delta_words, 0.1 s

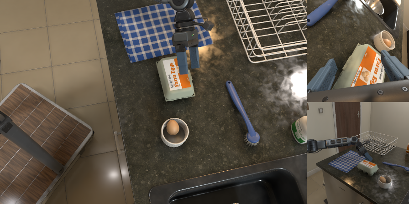R 178 913 502, 18 58 -80, -51 -64 -58, 94. Camera 995, 6 92 38, 100 -6 0

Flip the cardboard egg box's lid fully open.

R left 2 down 10 near 10 tipnear 1 ccw 2 tipleft 2
